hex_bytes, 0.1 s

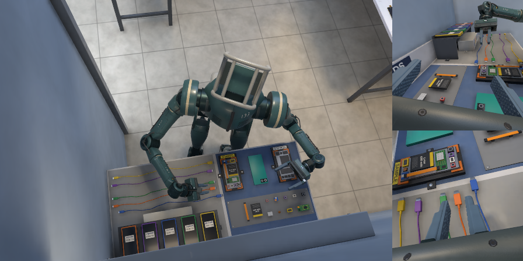R 127 1582 230, 74 66 13, 18 0 -98, 24. L 523 1515 276, -90 7 -44, -39 35 85, 110. Base. Camera 2515, 5 94 33, 100 -5 0

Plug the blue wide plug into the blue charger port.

7E4882851800800800C72800800800800800800000800800800
